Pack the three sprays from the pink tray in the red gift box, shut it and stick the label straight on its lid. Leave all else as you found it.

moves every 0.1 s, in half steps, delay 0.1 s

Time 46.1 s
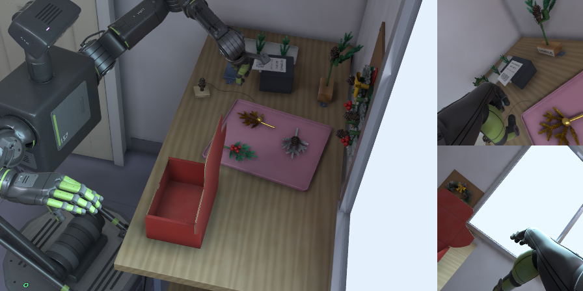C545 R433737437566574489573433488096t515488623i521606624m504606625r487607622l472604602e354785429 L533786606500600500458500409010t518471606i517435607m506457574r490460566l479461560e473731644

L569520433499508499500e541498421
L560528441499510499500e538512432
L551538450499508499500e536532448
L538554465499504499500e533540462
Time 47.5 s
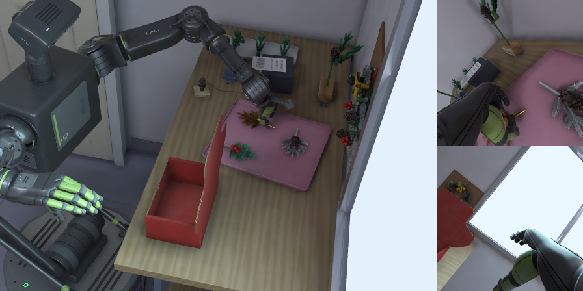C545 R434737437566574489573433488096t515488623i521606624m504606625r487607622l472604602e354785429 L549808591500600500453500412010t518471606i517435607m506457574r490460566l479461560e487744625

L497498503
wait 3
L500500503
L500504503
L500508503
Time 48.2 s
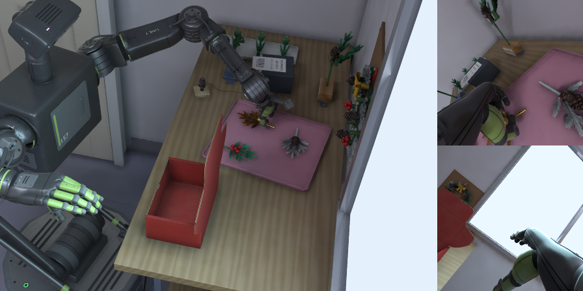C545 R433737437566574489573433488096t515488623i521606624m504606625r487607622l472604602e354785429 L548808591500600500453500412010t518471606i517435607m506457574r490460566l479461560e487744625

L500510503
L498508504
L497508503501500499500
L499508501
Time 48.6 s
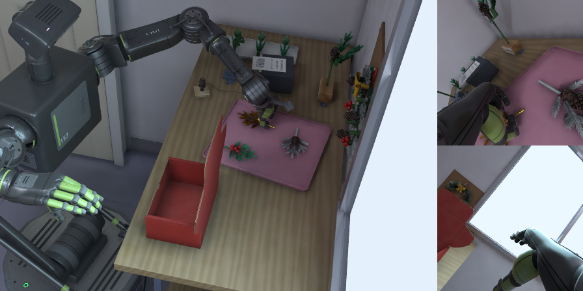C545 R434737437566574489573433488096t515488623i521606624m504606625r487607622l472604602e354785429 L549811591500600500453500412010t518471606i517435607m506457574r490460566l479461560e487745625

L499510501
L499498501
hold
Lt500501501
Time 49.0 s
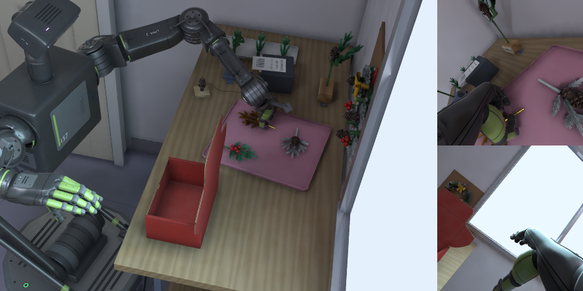C545 R433737436566574489573433488096t515488623i521606624m504606625r487607622l472604602e354785429 L548811591501600500453500412010t518471606i517435607m506457574r490460566l479461560e487745625

hold
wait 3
L500500503i501505500
hold
hold
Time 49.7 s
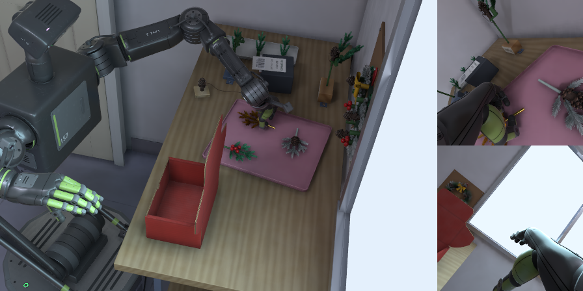C545 R433737437566574489573433488096t515488623i521606624m504606625r487607622l472604602e354785429 L548811591501600500452500412009t518471606i518438608m506457574r490460566l479461560e487745625

Li500505500
hold
Li500505500
Li501505500
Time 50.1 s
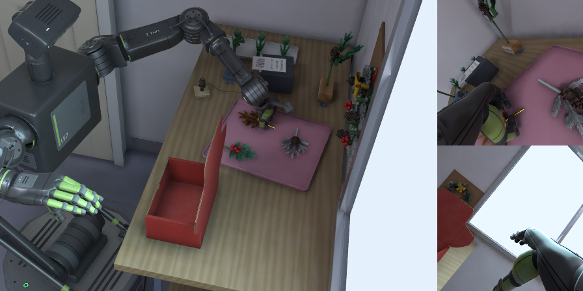C545 R433737437566574489573433488096t515488623i521606624m504606625r487607622l472604602e354785429 L548811591501600500453500412007t518472606i518443608m506457574r490460566l479461560e487745625

Li501505500
Li501505500
Lt500498499i500501499m500500499r500500499
Lt500496499i500501498m500500497r500500497l500500498
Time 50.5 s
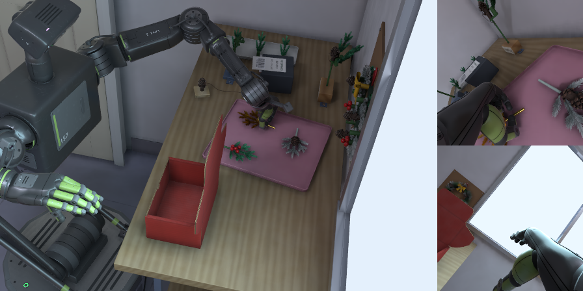C545 R433737437566574489573433488096t515488623i521606624m504606625r487607622l472604602e354785429 L548811591500600500453500412004t518471606i519448608m506457574r490460566l479461560e487745625

Lt500496499l501500497
Lt500495499i500503499m500500497r500500497
Lt500496499m500500497r500500497l501499497
Lt500496501i500500502m500500503r500500503l500500503
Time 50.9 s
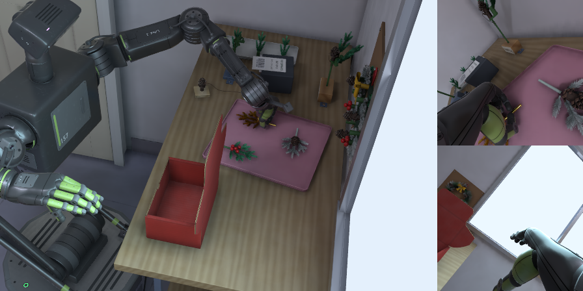C545 R434737437566574489573433488096t515488623i521606624m504606625r487607622l472604602e354785429 L549811591500600500453500412000t518466605i520450606m506457570r490460562l479461556e487745625

Lt500496502
Lt500496501
L499500501t500496501l500500501
Lt500495500
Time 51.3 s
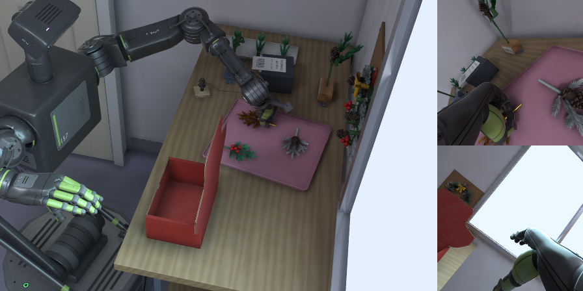C545 R433737436566574489573433488096t515488623i521606624m504606625r487607622l472604602e354785429 L548811591501600500453500412000t517462606i519449608m506457574r490460566l479461560e487745625

Lt500496500
Lt500500499i500501499
Lt501498499i501504498m500500499r500500499l500500499
Lt501496497i501507496m500500497r500500497l501500497
hold
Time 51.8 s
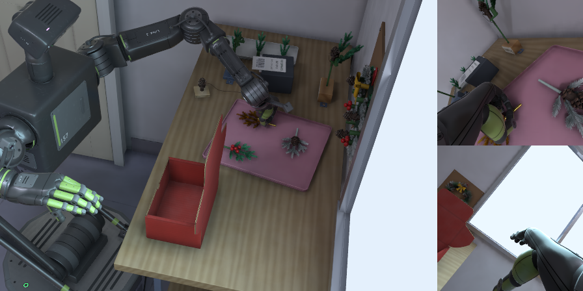C545 R433737437566574489573433488096t515488623i521606624m504606625r487607622l472604602e354785429 L548811591501600500453500412000t517460606i519449608m506457572r490460564l479461558e487745625

Lt500497499i500504498m500500497r500500497l501500497
Lt501497499i501504498m500500497r500500497l500500497
Lm500500497
Lm500500497r500499498l500499499
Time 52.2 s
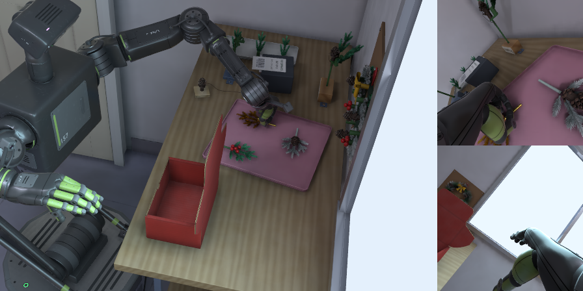C545 R433737437566574489573433488096t515488623i521606624m504606625r487607622l472604602e354785429 L548811591501600500453500412000t517460606i519449608m507456569r491460561l479461555e487745625

Ll500499499
hold
Lr499499499
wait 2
L500496500t500498499i500502498
L500494500t500503500i499496499m500500503r500500502l500500502
L497492500t500509502i498489500l500500503
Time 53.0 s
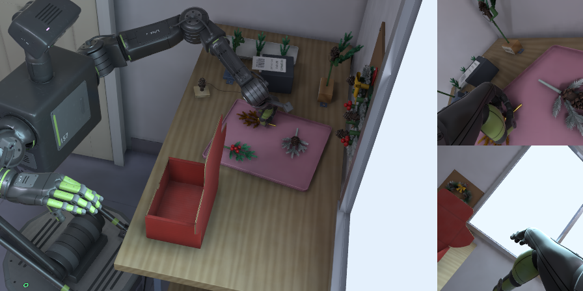C545 R434737437566574489573433488096t515488623i521606624m504606625r487607622l472604602e354785429 L549811591500600500452500412000t517461606i519448607m507457568r490459560l479460554e487745625

L496490498t500511501i498487501l500500503
L496492498m500500502r500500502l500500503
L494496497m500500502r500500502
Lm500500504r500500502
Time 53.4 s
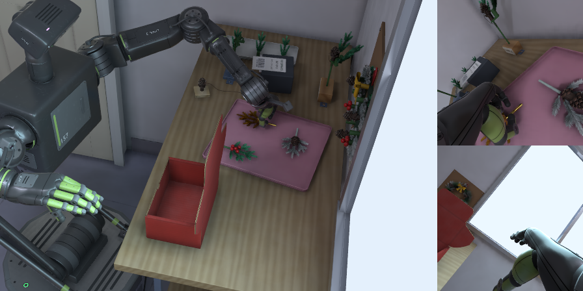C545 R433737437566574489573433488096t515488623i521606624m504606625r487607622l472604602e354785429 L548809591501600500453500412009t517471607i518436608m507457571r490459563l478460558e487744625

Lr500500502
Ll501501501
hold
L501500501r500501501
L501504501
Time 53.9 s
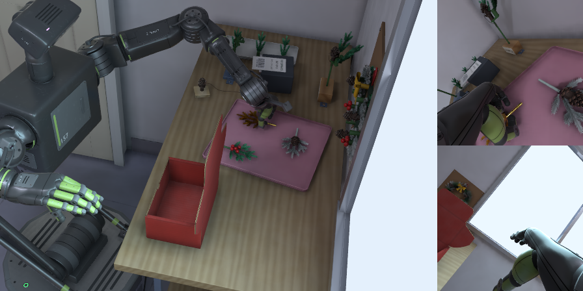C545 R433737437566574489573433488096t515488623i521606624m504606625r487607622l472604602e354785429 L548809590501600500453500412010t517471607i517435608m507457574r490459565l479461559e487744625

L499508501499500501500
L497508503
L500508503
L499508501
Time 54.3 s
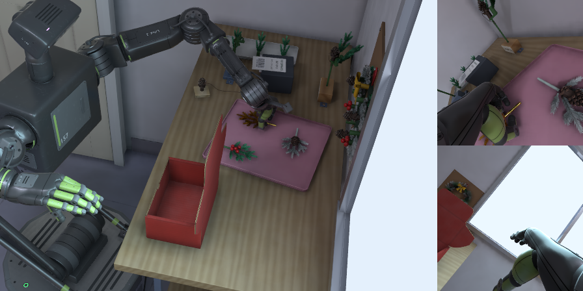C545 R434737437566574489573433488096t515488623i521606624m504606625r487607622l472604602e354785429 L548811590500600500453500412010t517471607i517435608m507457574r490460566l479461560e487745625

L499508501
L499508501
L499498501
hold
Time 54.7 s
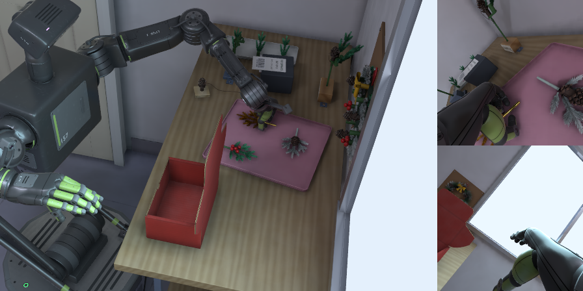C545 R433737437566574489573433488096t515488623i521606624m504606625r487607622l472604602e354785429 L548812590500600500453500412010t517471607i518435607m507457574r490460566l479461560e488746625

hold
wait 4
Lt500495500i501505500
L499500501
Li501505500
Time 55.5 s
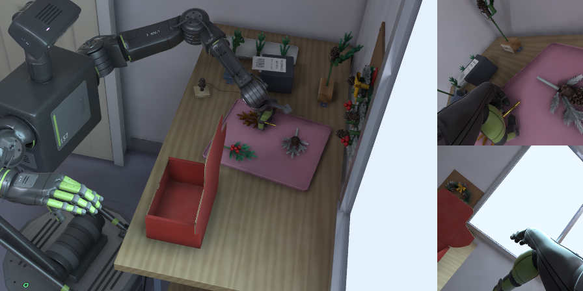C545 R433737437566574489573433488096t515488623i521606624m504606625r487607622l472604602e354785429 L548812590500600500453500412007t517469607i518437608m507457574r490460566l479461560e488746625

Lt500498500i500505500
Li500505500
Lt500498500i500505500
Lt500497500i501505500
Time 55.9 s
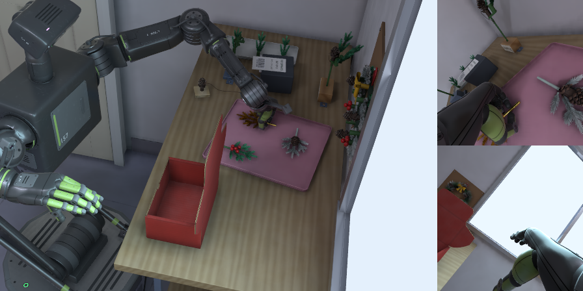C545 R433737437566574489573433488096t515488623i521606624m504606625r487607622l472604602e354785429 L548812591500600500453500412001t517466607i518443608m507457574r490460566l479461560e488746625

Lt500497500i501505500
Lt500497500i501505500
Lt500501499i500501499
Lt500498498i500502498m500500499r500500499l500500499
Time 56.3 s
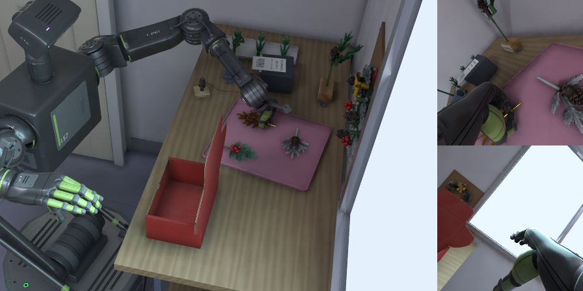C545 R433737437566574489573433488096t515488623i521606624m504606625r487607622l472604602e354785429 L548812591500600500453500412000t517464607i519447609m507457574r490460566l479461560e488746625

Lt501496496i501504496m500500497r500500497l500500497
Lt501494497i501505497l501500497
Li501505498m500500497r500500497
Lm500500497r500500497l501499497
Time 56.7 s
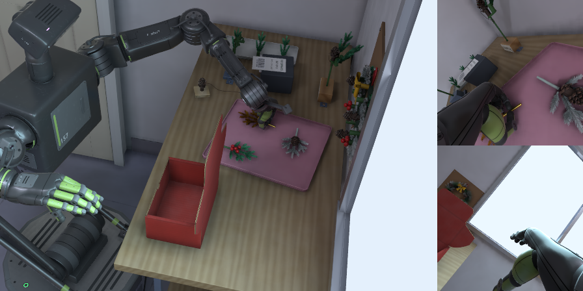C545 R433737437566574489573433488096t515488623i521606624m504606625r487607622l472604602e354785429 L548813590500600500453500412000t518463605i519447607m507457572r490460563l479461557e488746625

Lt501495498m500500497
Li501505498m500500497r500500497
Lt501494498m500500497r500499497l500500498
L501490501
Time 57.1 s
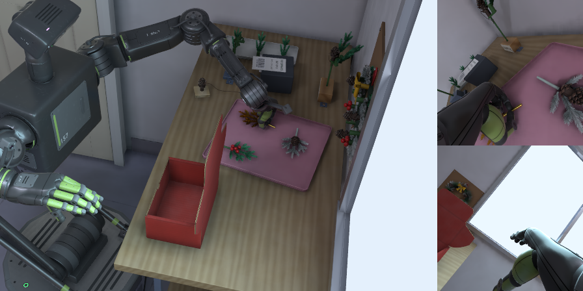C545 R433737437566574489573433488096t515488623i521606624m504606625r487607622l472604602e354785429 L548812590500600500453500412000t518463606i520448608m507456568r490460559l479460554e488746625

L501474501t500496498m500500497r500499498l500499498
L500440500
L497412500t501495497i500506496m500500497r500499499
L492404497501502501500e486458499
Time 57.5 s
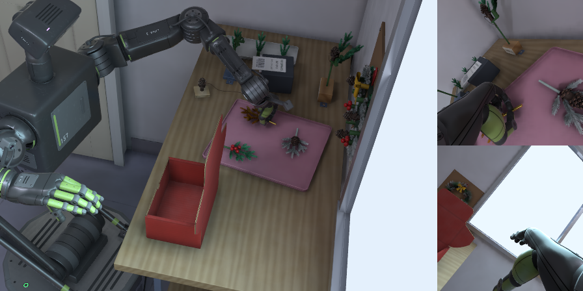C545 R434737437566574489573433488096t515488623i521606624m504606625r487607622l472604602e354785429 L548801590500600500453500412000t517463606i520448608m507456565r490459557l479459552e486742626

L482410489501506501500m500499498r499499499l500499499e485458498
L456436470500518500500e484466509
L431464452500528500500e484474518
L420478443500532500500e485478514
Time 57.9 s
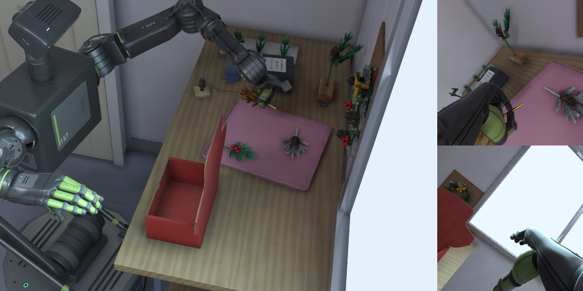C545 R434737437566574489573433488096t515488623i521606624m504606625r487607622l472604602e354785429 L541787585500600500444500417000t518463606i519448608m507455563r490458557l478458551e483734628

L416482439499534501500e487480507
L413482439499534501500e490480501
L416480439500534500500e492480494
L416482439499534501500e493478487
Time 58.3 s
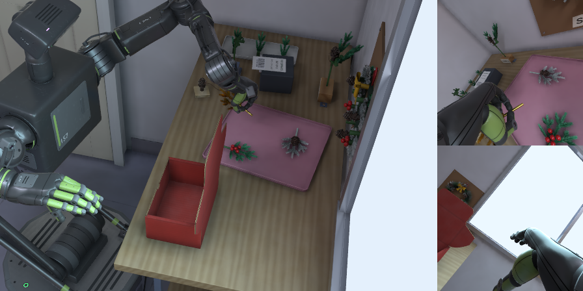C545 R433737437566574489573433488096t515488623i521606624m504606625r487607622l472604602e354785429 L520783570501600500423501437000t518463606i519448608m507455563r490458556l478458551e480729628

L417484438500534503500e495478480
L423482435499536501500e497478470
L429486432499534501500e497478465
L438490427499534501500
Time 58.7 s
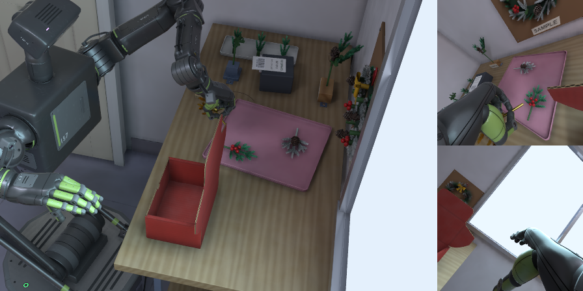C545 R433737437566574489573433488096t515488623i521606624m504606625r487607622l472604602e354785429 L504780557500600500410500457000t518463606i519448608m507455563r490458556l478458551e479724621

L446492419499534501500
L458494414500534503500
L468498407500534500500
L475500403500534500500e498494428
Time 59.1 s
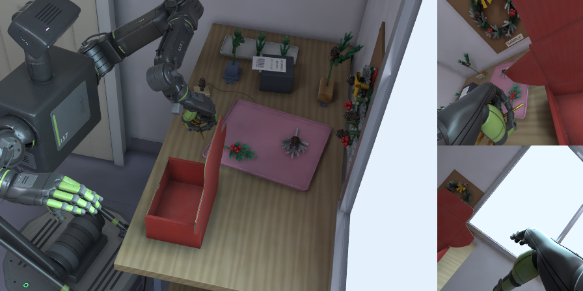C545 R433737436566574489573433488096t515488623i521606624m504606625r487607622l472604602e354785429 L492778536500600501401500485000t518463606i519448608m507455563r490458556l478458551e480722607

L478500400499534501500e496498428
L480500399497536500500e497504429
L480502399497536500500e496510428
L481502397497534500500e493512428
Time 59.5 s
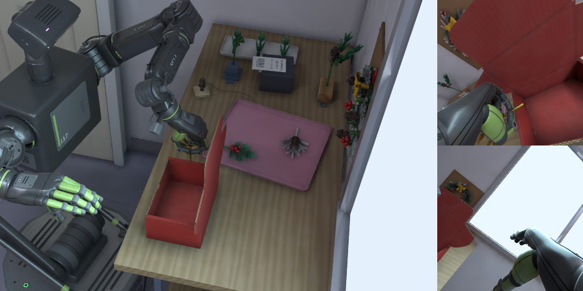C545 R433737436566574489573433488096t515488623i521606624m504606625r487607622l472604602e354785429 L488779516500600501400500508000t518463606i519448608m507455563r490458556l478458551e479722591

L482504402497534500500e490516430
L485514413497532500500
L490528430499528499500
L496550455499516499500
